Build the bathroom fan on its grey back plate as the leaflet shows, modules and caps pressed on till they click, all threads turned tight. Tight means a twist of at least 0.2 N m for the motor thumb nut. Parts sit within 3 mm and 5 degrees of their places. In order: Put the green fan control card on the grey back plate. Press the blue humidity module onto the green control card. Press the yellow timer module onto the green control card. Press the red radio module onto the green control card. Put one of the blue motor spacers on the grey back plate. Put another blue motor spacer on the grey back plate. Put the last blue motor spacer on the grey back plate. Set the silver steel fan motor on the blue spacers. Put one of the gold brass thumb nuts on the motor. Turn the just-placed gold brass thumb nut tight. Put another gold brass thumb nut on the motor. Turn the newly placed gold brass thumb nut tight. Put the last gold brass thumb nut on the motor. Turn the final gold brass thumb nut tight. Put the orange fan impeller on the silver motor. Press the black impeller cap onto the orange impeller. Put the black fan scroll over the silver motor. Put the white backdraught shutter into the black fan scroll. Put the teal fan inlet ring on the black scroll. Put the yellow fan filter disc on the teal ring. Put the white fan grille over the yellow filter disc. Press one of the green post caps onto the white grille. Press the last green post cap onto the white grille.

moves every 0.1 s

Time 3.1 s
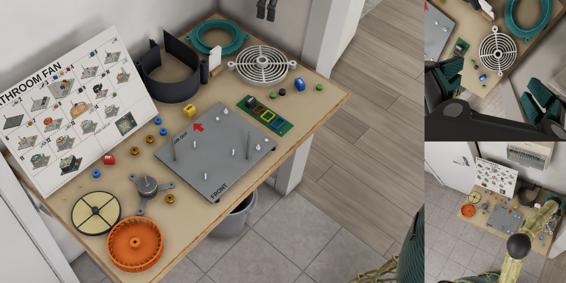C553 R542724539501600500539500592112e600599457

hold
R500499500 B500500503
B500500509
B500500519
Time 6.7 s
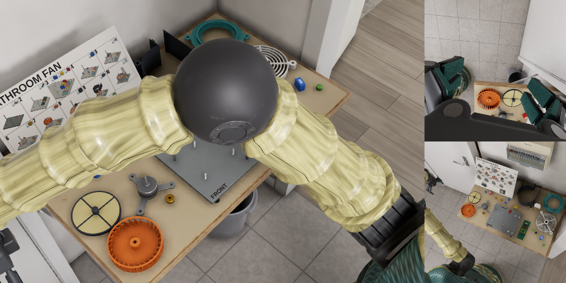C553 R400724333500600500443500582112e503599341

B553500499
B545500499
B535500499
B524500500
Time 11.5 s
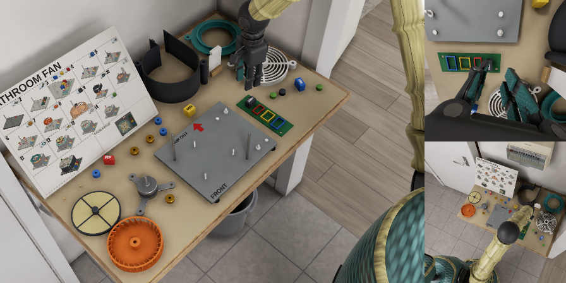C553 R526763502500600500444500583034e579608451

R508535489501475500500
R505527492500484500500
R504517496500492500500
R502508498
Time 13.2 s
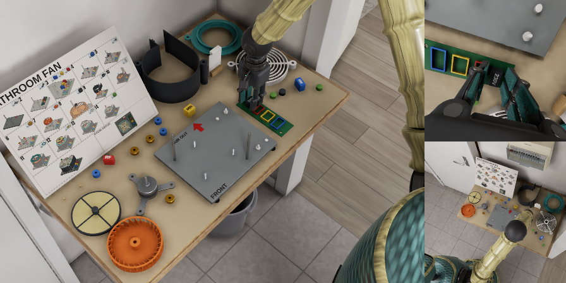C553 R529780499499600500428500569034e577618461

R500500500
hold
hold
R500495499
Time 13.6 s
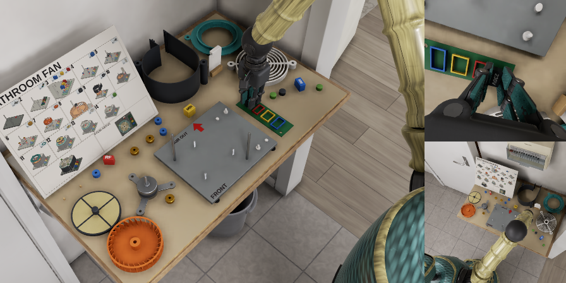C553 R529780499499600500428500569019e577618461

R499487499
R494478494e501486486
R486470486e498481479
R477470478
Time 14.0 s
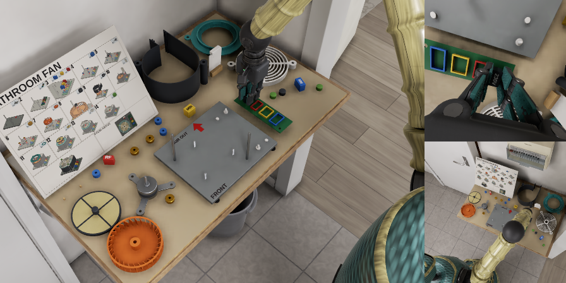C553 R526771497499600500428499569019e578613455

R469476471500500499500
R468487471
R473496475
R481505482
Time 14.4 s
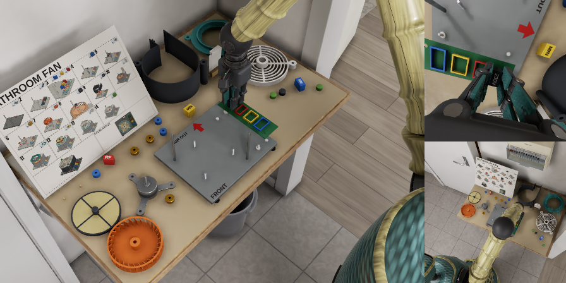C553 R513765485500600500428500569019e570608446

R489512490
R495512496
hold
hold
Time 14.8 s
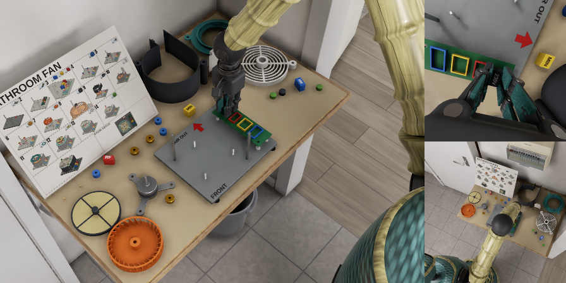C553 R510769482500600500428500569019e566610446

hold
hold
R500501500
R501503500
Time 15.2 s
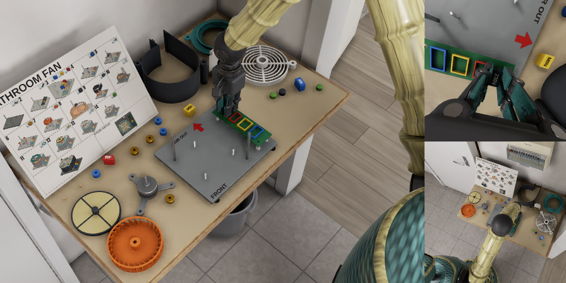C553 R510769482500600500428500569019e566610446

R501504499
R501504499
R501504500
R501505500
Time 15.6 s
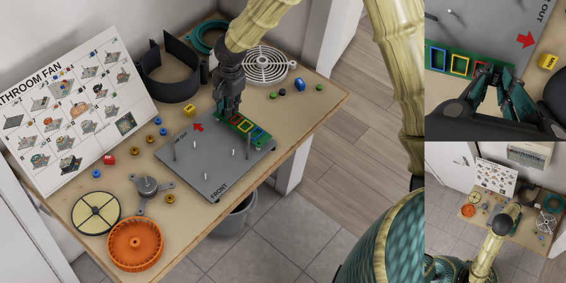C553 R510771482500600500428500569019e565612447

R500505499
R499504499
R499504499
R500505500
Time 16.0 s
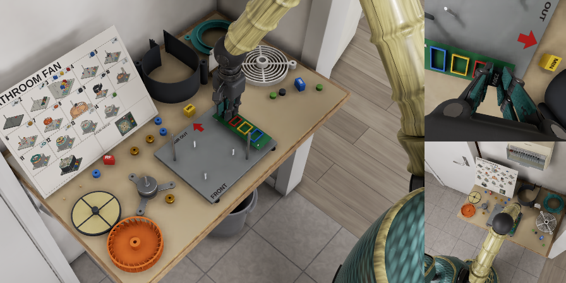C553 R510773482500600500428500569019e564613448

R500505500
R500504500
R500502499
hold
